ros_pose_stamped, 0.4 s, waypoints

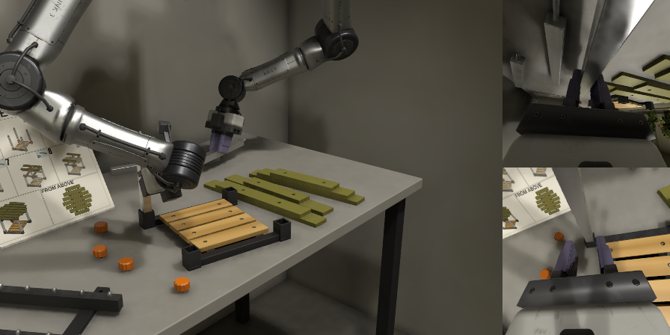R 66 -226 861, -85 -5 -52, -6 100 0, 33. L -251 88 800, 17 -37 -91, 90 43 0, 19. Base. Camera 1157 -610 1317, -81 47 -35, 50 87 -1
right_pose: {position: {x: 0.0656, y: -0.2258, z: 0.8609}, orientation: {x: 0.025, y: -0.870, z: 0.015, w: 0.491}}
right_gripper: {position: 0.0333}
left_pose: {position: {x: -0.2512, y: 0.0878, z: 0.7999}, orientation: {x: 0.522, y: 0.827, z: -0.112, w: 0.176}}
left_gripper: {position: 0.0193}
base: {forward: 0.0000, left: 0.0000, turn_left: 0.000}

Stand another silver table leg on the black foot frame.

right_pose: {position: {x: 0.0988, y: -0.2532, z: 0.8989}, orientation: {x: 0.050, y: -0.977, z: 0.008, w: 0.205}}
right_gripper: {position: 0.0303}
left_pose: {position: {x: -0.2116, y: 0.0856, z: 0.8370}, orientation: {x: 0.268, y: 0.959, z: -0.028, w: 0.089}}
left_gripper: {position: 0.0100}
base: {forward: 0.0001, left: -0.0001, turn_left: 0.000}
